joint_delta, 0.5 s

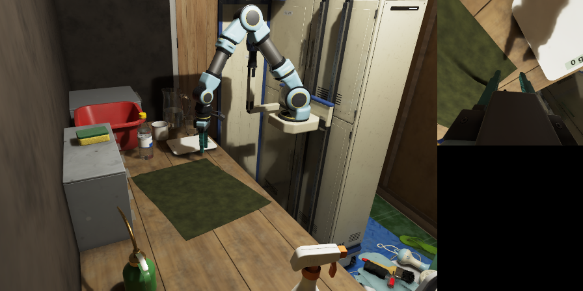R joints 112 31 19 122 -19 31 50, 108 -564 64, 0 1 -100, -77 63 1, 42. Torso joints 613. Camera 1288 -1018 676, -82 37 -43, 40 92 1

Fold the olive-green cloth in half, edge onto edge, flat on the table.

R470557457504474435518500
